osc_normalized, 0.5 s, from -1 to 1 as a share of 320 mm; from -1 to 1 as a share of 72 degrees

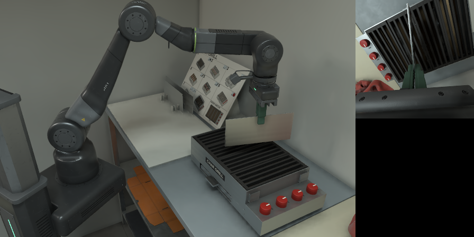R 365 -544 1117, 3 -2 -100, 75 66 1, 2. Base. Camera -492 -814 1603, 72 49 -48, 55 -83 -2

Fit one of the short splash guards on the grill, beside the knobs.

[-0.204, -0.297, -0.054, -0.006, -0.004, 0.221, 0.99, 0.000, 0.000, 0.000]
